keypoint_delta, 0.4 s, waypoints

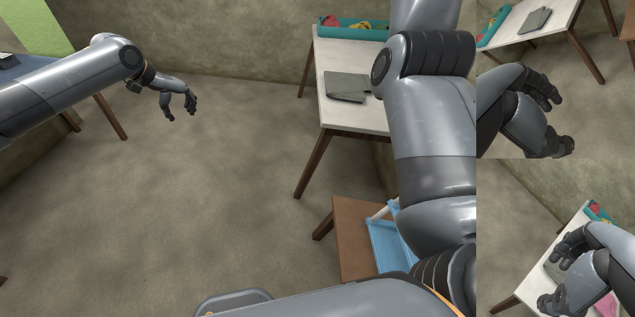R 332 49 586, 0 100 0, 5 -1 100, 46, tips 17 15 124, 26 78 124, 6 78 125, -13 40 67. L -179 362 489, 0 100 0, -82 0 -57, 46, tips 17 -15 123, 26 -78 124, 6 -78 124, -15 -78 121. Base. Head -10 50. Camera 1397, 0 77 64, 100 0 0

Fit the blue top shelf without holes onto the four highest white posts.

R498500500500499504500499495t500500499i500500500m500500500r500500500 L499500500496501498504501503t500501500i500500500m500500500r500499500 B370507434
